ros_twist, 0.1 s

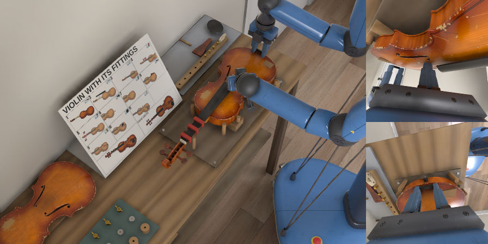R 360 -336 947, 4 6 -100, -81 59 0, 33. L 455 -193 956, 11 -71 -70, 99 15 0, 0. Base. Camera 614 979 2378, 2 -57 -82, -100 0 -2

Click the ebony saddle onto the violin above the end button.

right_twist: {linear: {x: 0.000, y: -0.001, z: -0.035}, angular: {x: 0.00, y: 0.00, z: 0.00}}
right_gripper: {position: 0.001}
left_twist: {linear: {x: 0.000, y: 0.000, z: 0.000}, angular: {x: 0.00, y: 0.00, z: 0.00}}
left_gripper: {position: 0.000}
cmd_vel: {linear: {x: 0.000, y: 0.000}, angular: {z: 0.00}}
